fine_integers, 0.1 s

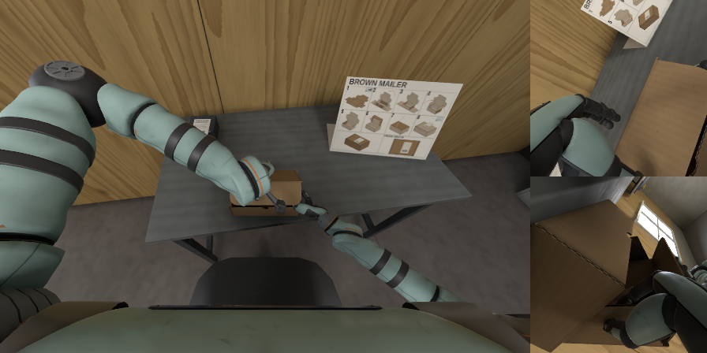R 391 -112 904, 99 13 -9, -11 97 20, 0, tips 13 36 103, 17 46 104, 3 48 105. L 366 4 978, 6 10 -99, -93 37 -2, 78, tips 13 6 105, 18 -85 105, 3 -85 105. Base. Head 0 53. Camera 99 -2 1422, 55 0 -83, 0 -100 0
39067,-11219,90410,543,16619,2514,0,1348,3575,10252,1714,4560,10411,323,4809,10487,36587,353,97825,-17043,25056,756,7806,1261,610,10452,1784,-8459,10549,335,-8452,10514,0,0,0,12,9200

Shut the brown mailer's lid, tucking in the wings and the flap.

39077,-11189,90393,546,16622,2514,0,1660,4978,9618,1679,3687,10023,362,4439,10276,36537,418,97716,-17007,25085,725,7756,1265,587,10445,1783,-8455,10551,335,-8466,10514,1,-7,-1,-3,9200
